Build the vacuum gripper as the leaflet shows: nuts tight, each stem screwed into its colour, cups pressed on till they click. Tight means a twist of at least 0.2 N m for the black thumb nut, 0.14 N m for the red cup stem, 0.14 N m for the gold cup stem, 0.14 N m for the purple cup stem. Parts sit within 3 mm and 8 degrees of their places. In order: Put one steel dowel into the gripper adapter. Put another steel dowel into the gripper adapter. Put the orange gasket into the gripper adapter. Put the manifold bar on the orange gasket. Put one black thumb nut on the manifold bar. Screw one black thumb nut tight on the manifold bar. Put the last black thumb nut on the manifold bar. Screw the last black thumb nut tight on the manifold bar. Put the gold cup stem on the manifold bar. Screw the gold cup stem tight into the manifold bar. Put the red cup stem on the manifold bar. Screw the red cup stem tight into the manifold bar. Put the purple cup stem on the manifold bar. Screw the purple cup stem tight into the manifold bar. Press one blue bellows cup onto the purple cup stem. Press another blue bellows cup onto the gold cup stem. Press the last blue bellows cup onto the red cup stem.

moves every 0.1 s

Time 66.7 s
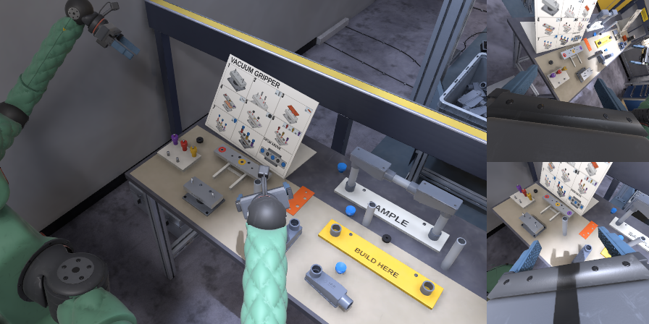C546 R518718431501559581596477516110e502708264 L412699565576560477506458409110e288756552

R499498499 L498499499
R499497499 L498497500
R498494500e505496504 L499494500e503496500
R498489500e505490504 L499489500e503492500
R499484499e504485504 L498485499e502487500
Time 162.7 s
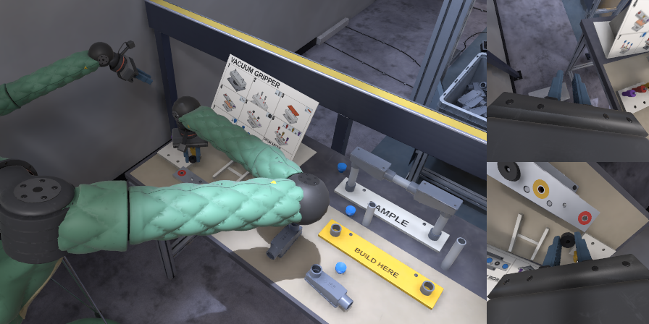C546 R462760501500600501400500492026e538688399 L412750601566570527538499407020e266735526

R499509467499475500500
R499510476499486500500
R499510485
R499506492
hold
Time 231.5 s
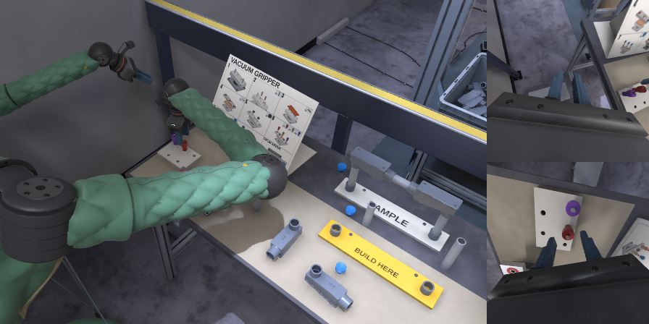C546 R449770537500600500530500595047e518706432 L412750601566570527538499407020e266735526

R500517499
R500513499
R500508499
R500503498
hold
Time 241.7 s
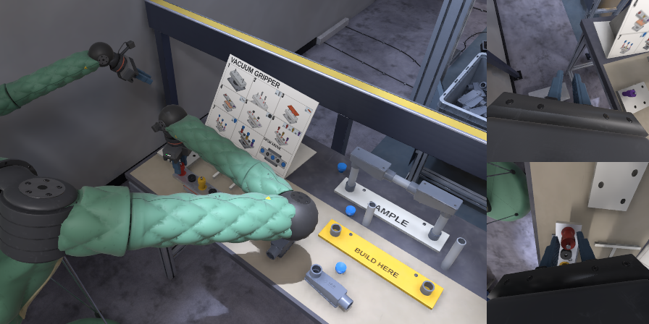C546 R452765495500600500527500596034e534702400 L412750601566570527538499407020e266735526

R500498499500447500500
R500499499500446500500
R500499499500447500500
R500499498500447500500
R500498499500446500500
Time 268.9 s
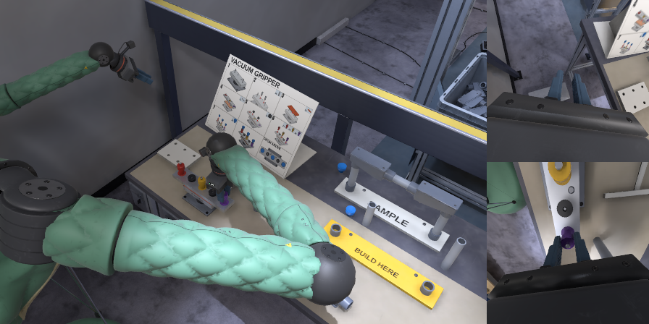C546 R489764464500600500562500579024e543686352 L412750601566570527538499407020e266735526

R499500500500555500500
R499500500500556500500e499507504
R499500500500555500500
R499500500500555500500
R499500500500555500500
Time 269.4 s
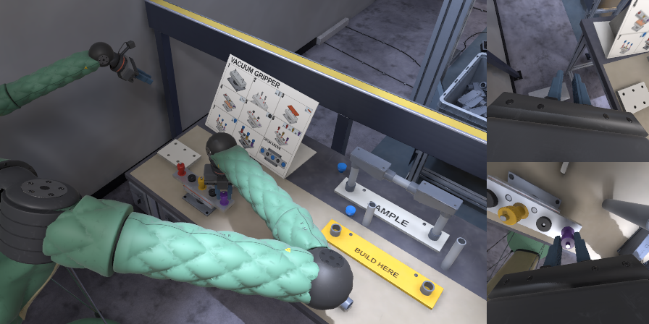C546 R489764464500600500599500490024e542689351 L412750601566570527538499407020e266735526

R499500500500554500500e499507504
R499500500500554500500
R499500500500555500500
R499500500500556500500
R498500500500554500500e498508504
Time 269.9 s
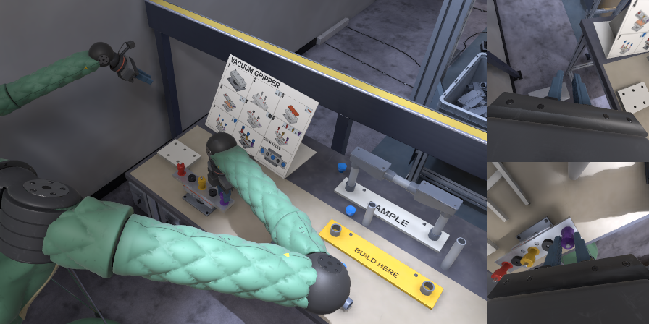C546 R489764464500600500545500411024e542692350 L412750601566570527538499407020e266736526

R498500500500555500500
R498500500500554500500
R498499500500555500500
R498499500500555500500e499507504
R498499500500551500511
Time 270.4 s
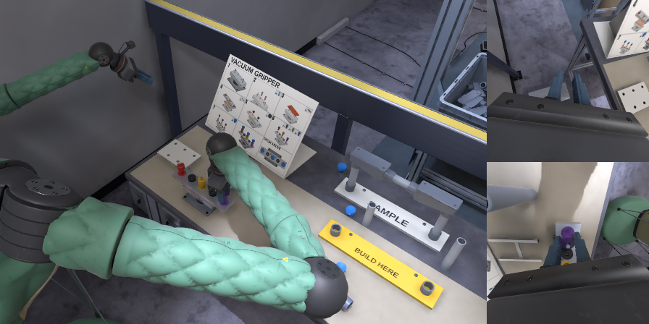C546 R489764464500600500450500413024e541695350 L412750601566570527538499407020e266735526

R498499500500532500500
hold
R499499500500502500500
R499499499500497500500
R499499499500478500500
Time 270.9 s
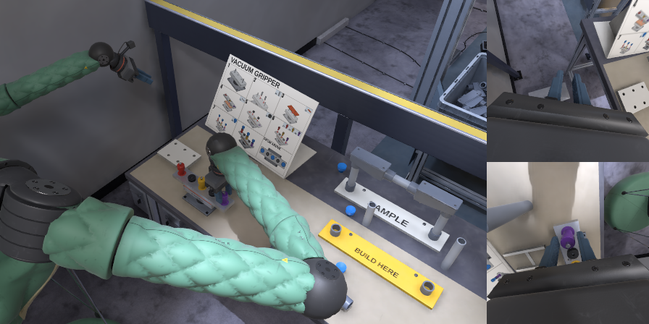C546 R489764464500600500438500422035e540696349 L412750601566570527538499407020e266735526

R499498499500458500500
R499498500500448500500
R499499500500446500500e502496507
R499499500500446500500
R499498499501446500500
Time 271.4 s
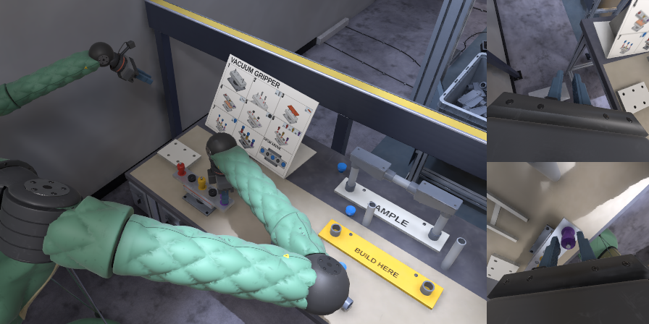C546 R489764464500600500529500404035e541693350 L412750601566570527538499407020e266735526

R499498499501447500500
R499499499500447500500e502495507
R498499500500447500500
R499498500500447500500
R499498500500447500500
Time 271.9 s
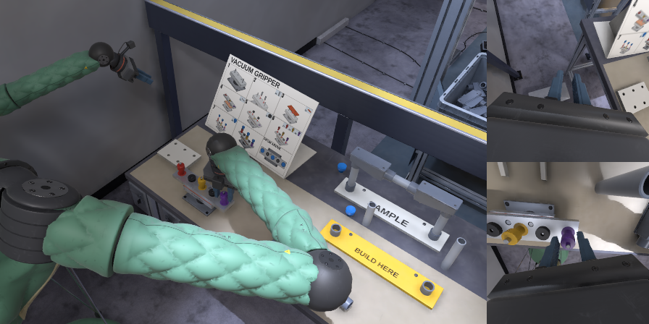C546 R489764464500600500592500462035e542690351 L412750601566570527538499407020e266735526

R499498500500447500500e502495507
R499499499500447500500
R499498499501447500500
R499499499501446500500
R499498500500446500500
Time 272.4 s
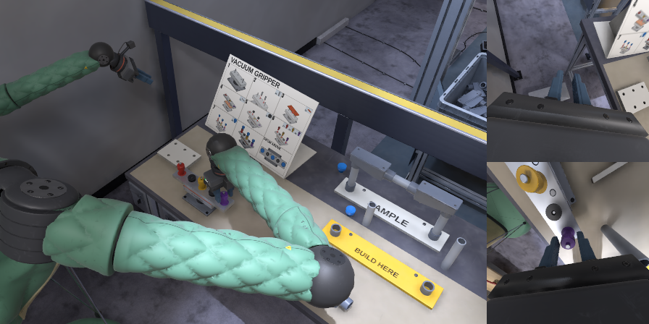C546 R489764464500600500577500564035e543687351 L412750601566570527538499407020e266735526

R499498500500447500500e502494509
R499498500500446500500
R499498499500446500500
R498499499500446500500
R499499499500446500500
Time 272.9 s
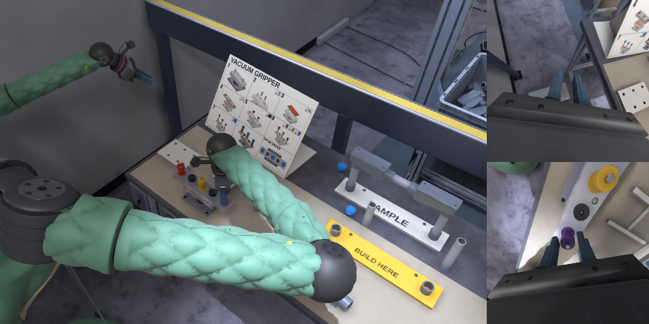C546 R489764464500600500489500599035e543684352 L412750601566570527538499407020e266735526

R499498500500446500500
R499498500500446500500e502495507
R499499499500451500500
R499498499500468500500
R499499499500489500500
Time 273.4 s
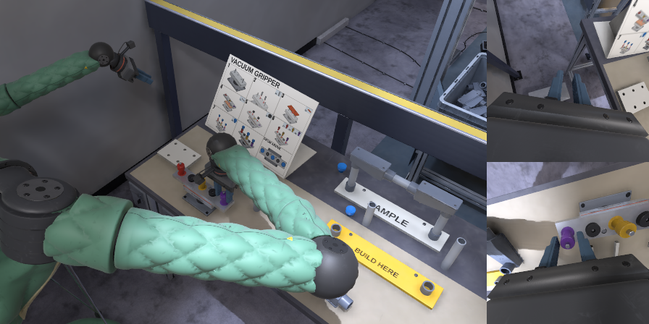C546 R489764464499600500422500563035e544682353 L412750601566570527538499407020e266735526

hold
R499499499500500499466
hold
hold
hold
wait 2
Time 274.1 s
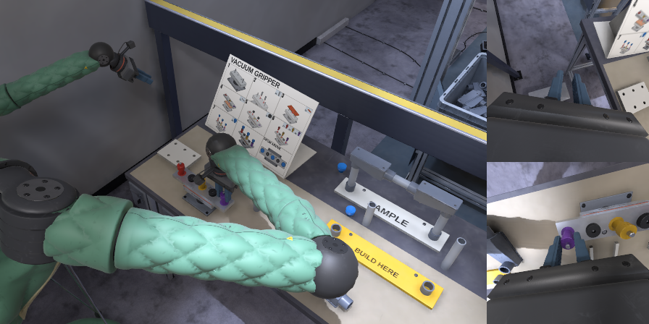C546 R489764464500600500422500562024e544682353 L412750601566570527538499407020e266735526

R499498500500522500500
R499498500500544500500
R499498500500552500500e499506505
R499498500500554500500
R499498500500553500500
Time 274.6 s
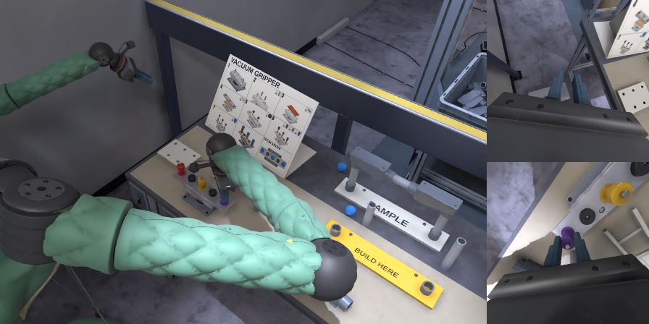C546 R489764464500600500472500596024e544684353 L412750601566570527538499407020e266735526

R499498500500553500500
R499498500500554500500e499506504
R499498500500553500500
R499498500500553500500
R499498500500554500500
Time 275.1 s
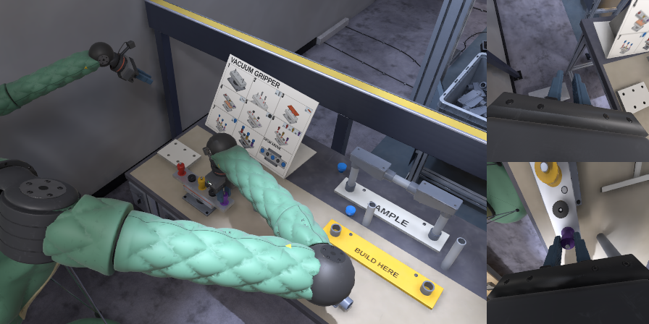C546 R489764464500600500572500569024e543687352 L412750601566570527538499407020e266735526

R499498500500553500500e499506504
R499498500500553500500
R499498500500553500500
R499498500500553500500
R499498500500553500500e499506504
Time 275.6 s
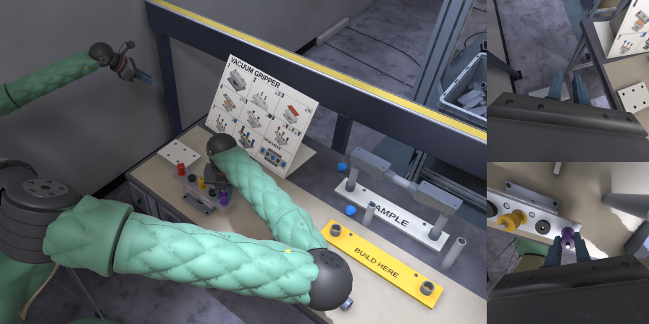C546 R489765464500600500598500478024e542690351 L412750601566570527538499407020e266735526

R499498500500554499500
R499498500500553499500
R499498500500553500500
R499498500500554500500e499506504
R499498500500553500500
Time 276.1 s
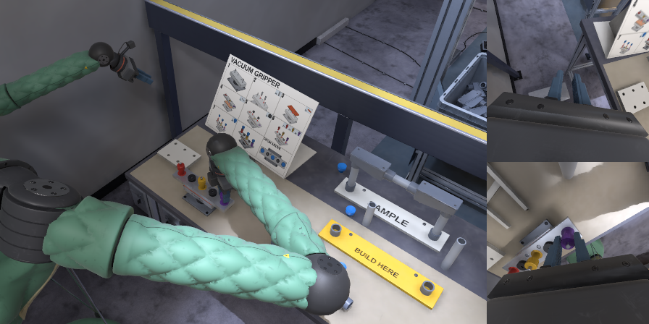C546 R489765464500600500535500406024e541692350 L412750601566570527538499407020e266735526

R498498500500554500500
R498498500500553500500
R498498500500554500500
R498498500500550500511e498508505
R499498500500531500500
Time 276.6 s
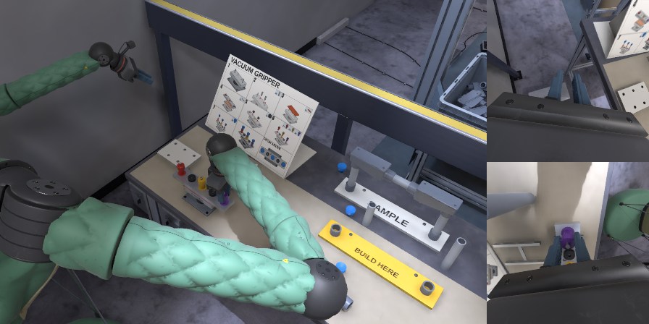C546 R489765464500600500450500414024e540696349 L412750601566570527538499407020e266735526

R499498500500512500500
R499499499
R499499499500496500500
R499499499500478500500
R499499499500458500500
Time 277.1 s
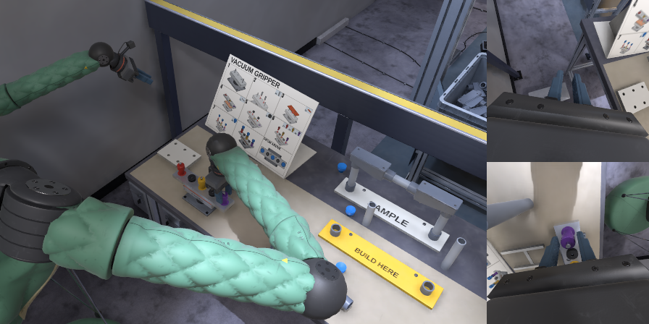C546 R489765464500600500445500417035e540695349 L412750601566570527538499407020e266735526

R499498499500449500500
R498498500500448500500e503493508
R498498500500446500500
R499498499500445500500
R499499499500447500500
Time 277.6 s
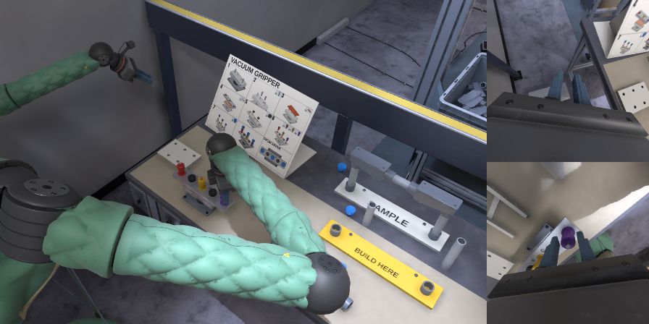C546 R489765464500600500537500407035e541692350 L412750601566570527538499407020e266735526

R499498500500446500500
R499498500500446500500
R499499499501447500500e501496506
R499499499501447500500
R499498500500446500500
